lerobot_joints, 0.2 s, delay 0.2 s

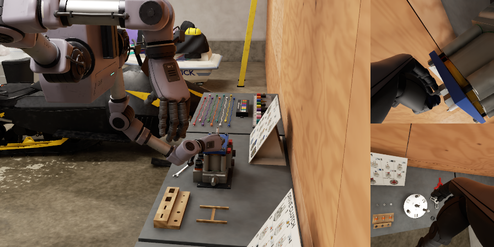R joints 1 118 97 -71 82 -137, 376 -456 1452, -40 23 -89, 71 -54 -46, 96, tips 15 -12 123, 26 105 124, 5 106 125, -16 106 122, -40 102 103. L joints -8 14 64 -100 -52 43, 403 515 1012, 2 100 -4, -100 2 2, 7, tips 15 -35 124, 21 -57 126, 5 -57 125, -12 -43 56, -28 -40 51. Torso joints 698. Base. Camera 574 -1330 1753, -16 93 -33, 99 16 -2
{"right_j1.pos": 0.7, "right_j2.pos": 118.3, "right_j3.pos": 97.2, "right_j4.pos": -70.5, "right_j5.pos": 82.0, "right_j6.pos": -137.3, "right_grip.pos": 100, "right_thumb_x.pos": 15.1, "right_thumb_y.pos": -12.1, "right_thumb_z.pos": 123.1, "right_index_x.pos": 25.9, "right_index_y.pos": 105.4, "right_index_z.pos": 124.4, "right_middle_x.pos": 5.0, "right_middle_y.pos": 106.3, "right_middle_z.pos": 125.3, "right_ring_x.pos": -16.1, "right_ring_y.pos": 106.2, "right_ring_z.pos": 121.7, "right_little_x.pos": -39.7, "right_little_y.pos": 102.0, "right_little_z.pos": 103.2, "left_j1.pos": -8.2, "left_j2.pos": 14.2, "left_j3.pos": 63.7, "left_j4.pos": -100.1, "left_j5.pos": -51.8, "left_j6.pos": 42.6, "left_grip.pos": 7, "left_thumb_x.pos": 14.7, "left_thumb_y.pos": -35.0, "left_thumb_z.pos": 123.9, "left_index_x.pos": 21.3, "left_index_y.pos": -57.1, "left_index_z.pos": 125.7, "left_middle_x.pos": 5.0, "left_middle_y.pos": -57.0, "left_middle_z.pos": 124.9, "left_ring_x.pos": -11.7, "left_ring_y.pos": -42.6, "left_ring_z.pos": 55.8, "left_little_x.pos": -27.7, "left_little_y.pos": -40.2, "left_little_z.pos": 51.0, "t1.pos": 697.6, "forward.pos": 0.0, "left.pos": 0.0, "turn_left.pos": 0.0}

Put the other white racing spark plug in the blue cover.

{"right_j1.pos": 0.7, "right_j2.pos": 118.3, "right_j3.pos": 97.2, "right_j4.pos": -70.5, "right_j5.pos": 82.0, "right_j6.pos": -137.4, "right_grip.pos": 100, "right_thumb_x.pos": 15.0, "right_thumb_y.pos": -12.0, "right_thumb_z.pos": 123.1, "right_index_x.pos": 25.9, "right_index_y.pos": 105.4, "right_index_z.pos": 124.4, "right_middle_x.pos": 5.0, "right_middle_y.pos": 106.3, "right_middle_z.pos": 125.3, "right_ring_x.pos": -16.1, "right_ring_y.pos": 106.2, "right_ring_z.pos": 121.8, "right_little_x.pos": -39.7, "right_little_y.pos": 102.0, "right_little_z.pos": 103.2, "left_j1.pos": -8.2, "left_j2.pos": 14.2, "left_j3.pos": 63.9, "left_j4.pos": -99.9, "left_j5.pos": -51.6, "left_j6.pos": 42.4, "left_grip.pos": 15, "left_thumb_x.pos": 14.7, "left_thumb_y.pos": -30.0, "left_thumb_z.pos": 124.2, "left_index_x.pos": 21.4, "left_index_y.pos": -61.5, "left_index_z.pos": 125.8, "left_middle_x.pos": 5.0, "left_middle_y.pos": -61.2, "left_middle_z.pos": 125.0, "left_ring_x.pos": -11.6, "left_ring_y.pos": -42.2, "left_ring_z.pos": 56.3, "left_little_x.pos": -27.6, "left_little_y.pos": -40.3, "left_little_z.pos": 51.0, "t1.pos": 697.6, "forward.pos": 0.0, "left.pos": 0.0, "turn_left.pos": 0.0}
